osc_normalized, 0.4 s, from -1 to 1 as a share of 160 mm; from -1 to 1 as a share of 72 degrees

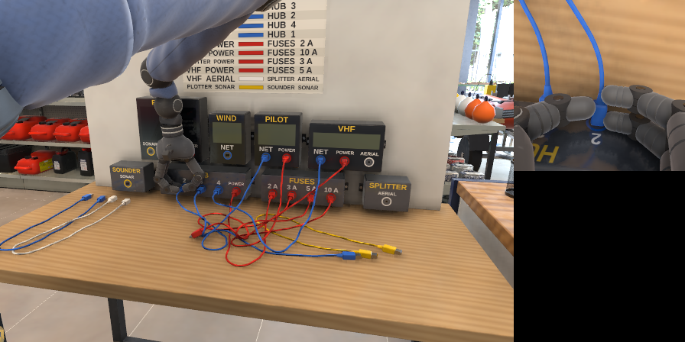R 870 -31 40, 11 -3 -99, -9 99 -5, 7, tips 0 -16 158, 15 11 159, -15 15 160. Base. Camera -102 -538 413, 93 26 -28, 27 -96 0

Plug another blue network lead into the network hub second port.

[-0.045, 0.006, 0.091, 0.000, 0.000, 0.000, 0.75, 0.000, -0.133, 0.066, 0.000, 0.127, 0.050, 0.000, 0.114, 0.048, 0.003, 0.000, 0.000]
